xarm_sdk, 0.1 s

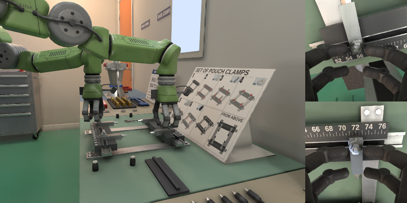R 597 -82 59, 0 0 -100, -2 -100 0, 21, tips 18 -19 130, 18 19 131, -18 19 130, -18 -19 130. L 368 83 56, 0 0 -100, -28 -96 0, 22, tips 19 19 130, 18 -19 131, -18 -18 131, -18 18 131. Base. Camera 323 -712 273, 33 93 -18, 94 -34 1
right.set_servo_cartesian([597.2, -81.7, 58.5, 179.9, 0.0, -1.3])
right.set_gripper_position(144)
right.move_thumb(18.2, -18.8, 130.3)
right.move_index(18.4, 18.6, 130.7)
right.move_middle(-18.4, 18.7, 130.5)
right.move_ring(-18.4, -18.7, 130.4)
left.set_servo_cartesian([367.7, 82.9, 56.0, 180.0, 0.1, -16.2])
left.set_gripper_position(146)
left.move_thumb(18.8, 19.0, 130.1)
left.move_index(18.4, -18.6, 130.5)
left.move_middle(-18.4, -18.1, 130.6)
left.move_ring(-18.4, 18.5, 130.6)
base.move(0.0, 0.0, 0.0)

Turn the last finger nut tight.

right.set_servo_cartesian([599.4, -90.1, 58.2, 179.9, 0.0, 26.4])
right.set_gripper_position(143)
right.move_thumb(18.2, -18.9, 130.4)
right.move_index(18.4, 18.4, 130.6)
right.move_middle(-18.4, 18.2, 130.4)
right.move_ring(-18.4, -18.8, 130.3)
left.set_servo_cartesian([368.3, 74.5, 56.2, 180.0, 0.2, 11.6])
left.move_thumb(18.8, 19.2, 130.1)
left.move_index(18.4, -18.4, 130.5)
left.move_middle(-18.4, -18.1, 130.2)
left.move_ring(-18.4, 18.7, 130.7)
base.move(-0.1, 0.0, 0.0)
